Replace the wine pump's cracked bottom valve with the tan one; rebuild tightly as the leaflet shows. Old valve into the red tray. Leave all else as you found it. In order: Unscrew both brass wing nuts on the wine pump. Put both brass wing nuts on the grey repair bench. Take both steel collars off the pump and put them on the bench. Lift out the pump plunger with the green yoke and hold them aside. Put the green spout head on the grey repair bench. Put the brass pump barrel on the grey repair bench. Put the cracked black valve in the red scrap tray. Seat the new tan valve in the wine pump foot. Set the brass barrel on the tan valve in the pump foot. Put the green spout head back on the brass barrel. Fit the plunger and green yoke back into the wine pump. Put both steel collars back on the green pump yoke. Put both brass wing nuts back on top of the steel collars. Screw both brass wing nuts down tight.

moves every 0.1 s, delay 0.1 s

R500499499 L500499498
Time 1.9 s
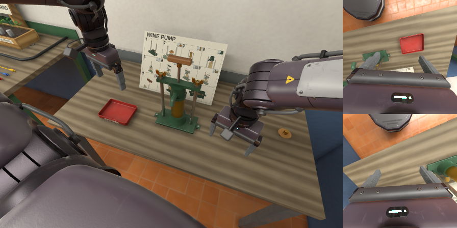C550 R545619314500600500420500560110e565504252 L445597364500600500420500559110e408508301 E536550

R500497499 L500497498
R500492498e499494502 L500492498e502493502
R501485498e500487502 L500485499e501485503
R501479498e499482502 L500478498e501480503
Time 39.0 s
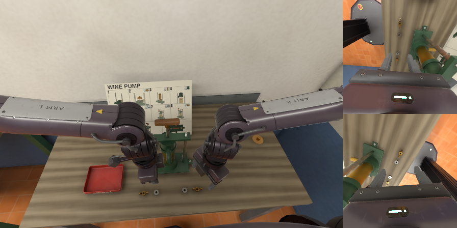C550 R528650300491600497556502417080e600550301 L485641300511599501492500600042e409548289 E490550

R515460501503483495500 L504448502500500504500e514455498
R513467499502486495500 L504449502499500504500e517446493
R509477500501490496500 L505449504499500504500e516451490
R505487500 L506452510499500504500e520456489
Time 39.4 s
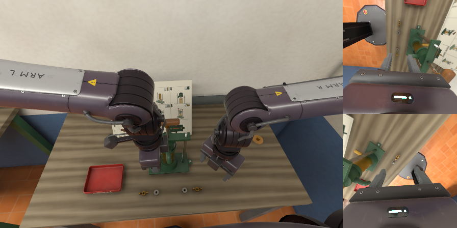C550 R534636301498600500572501431080e603541296 L487622301506600501492500600042e414529287 E490550

R501495500500498499500 L507457520499500504500e525459488
L509467532500500503500e529468491
L510481542e529485499
L510493547e530499506
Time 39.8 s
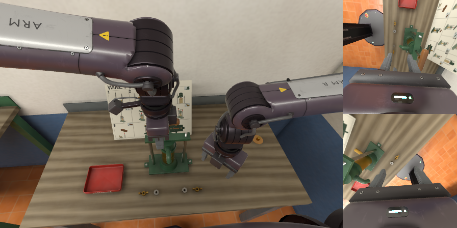C550 R535633302500600500576500435080e604539296 L490604310500600500492500600042e424512283 E490550

L510502548
L508514537
R499499498 L504528518
L500532504
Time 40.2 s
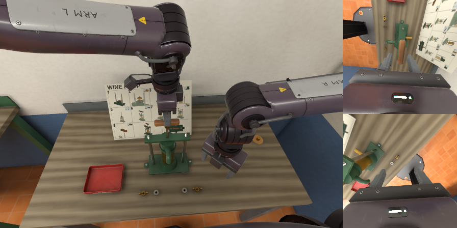C550 R535633301500600500576500435080e603539296 L495604330500600499492501600042e437513286 E490550

L498524499
L498513498
hold
hold
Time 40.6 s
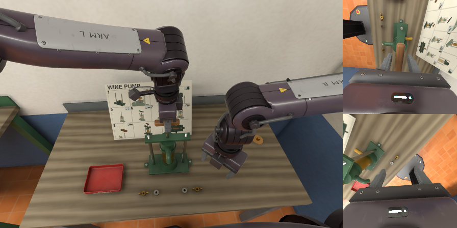C550 R535633301500600500576500435080e603539296 L495615331500600500492500600042e438519289 E490550

hold
L499500498500500500460
L499500498500500500460
L499499498500500500460
hold
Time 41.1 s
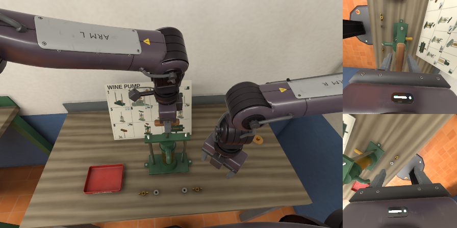C550 R535633301500600500576500435080e603539296 L495615331500600500492500600042e437520289 E490550

L499499499500500500463
hold
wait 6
R498499499 L499500498
hold
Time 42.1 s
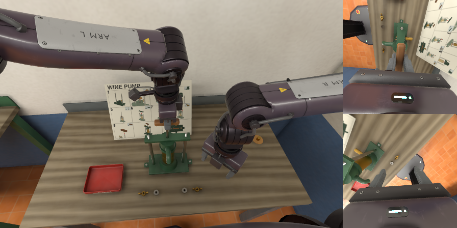C550 R535633301500600500576500435080e603539296 L495615331500600500492500600019e438520289 E490550

hold
hold
L499492498
L499482498
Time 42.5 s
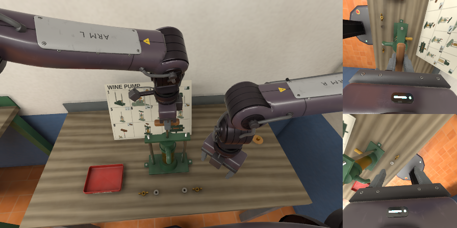C550 R535633301500600500576500435080e603539296 L495615331500600500492500600019e437520289 E490550

L499467498
L499454498
L499448498e506474484
L499449498e510471481
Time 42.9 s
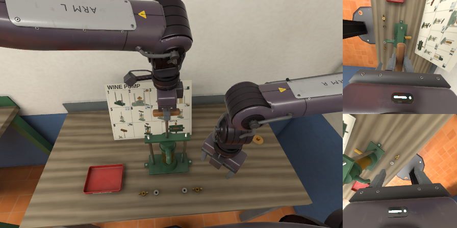C550 R535633301500600500576500435080e603539296 L495599331500600500492500600019e437513286 E490550

L499457499e511474482
L500465499e512478483
L499470499e511484485
L499472499e510488488
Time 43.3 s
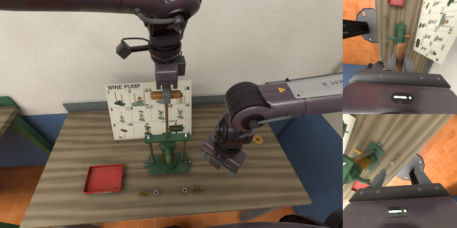C550 R535634301500600500576500435080e603539296 L495582331500600500492500600019e440502278 E490550

L499468499e511487487
L498466496e512483482
L491466485e499482478
L482471472e482484478
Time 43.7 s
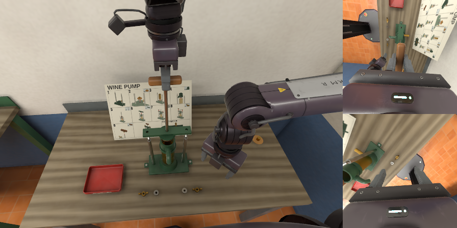C550 R535634301500600500576500435080e603539296 L495569330500600500492500600019e444495270 E490550

L474485463e467489481
L468499460e458495484
L463509465e456501488
L460516473e458506489
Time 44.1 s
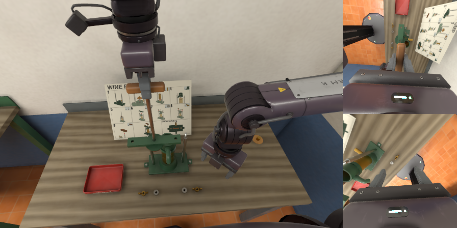C550 R535633301500600500576500435080e603539296 L485565317500600501492500600019e429490262 E490550

L459522483e462509491
L458525490e466512493
L458525494e468513493
L458526495e471514493
